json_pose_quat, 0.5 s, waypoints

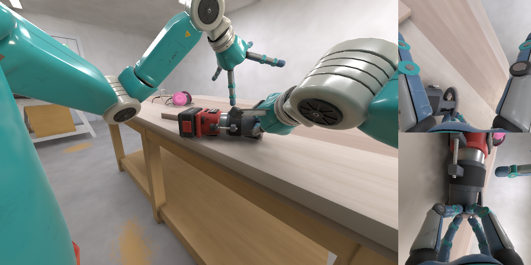R 500 205 1010, 67 60 -43, 68 -29 67, 18, tips 0 -14 121, 11 0 124, 0 18 123, -14 0 123. L 560 302 1120, 81 -5 -59, 59 16 79, 126, tips 0 105 99, 104 0 100, 0 -104 100, -104 0 100. Camera 140 67 1108, 65 68 -35, 72 -69 0
{"right": {"position": [0.500, 0.205, 1.010], "rotation": [0.028, 0.600, 0.595, 0.534], "gripper": 0.018, "thumb": [0.000, -0.014, 0.121], "index": [0.011, 0.000, 0.124], "middle": [0.000, 0.018, 0.123], "ring": [-0.014, 0.000, 0.123]}, "left": {"position": [0.560, 0.302, 1.120], "rotation": [0.357, 0.587, 0.672, 0.277], "gripper": 0.126, "thumb": [0.000, 0.105, 0.099], "index": [0.104, 0.000, 0.100], "middle": [0.000, -0.104, 0.100], "ring": [-0.104, 0.000, 0.100]}}

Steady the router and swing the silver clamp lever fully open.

{"right": {"position": [0.501, 0.205, 1.008], "rotation": [0.028, 0.598, 0.599, 0.532], "gripper": 0.003, "thumb": [0.000, 0.008, 0.106], "index": [-0.028, 0.000, 0.087], "middle": [0.000, -0.018, 0.094], "ring": [0.022, 0.000, 0.091]}, "left": {"position": [0.621, 0.314, 1.082], "rotation": [0.351, 0.589, 0.676, 0.270], "index": [0.105, 0.000, 0.099], "middle": [0.000, -0.105, 0.099], "ring": [-0.105, 0.000, 0.099]}}
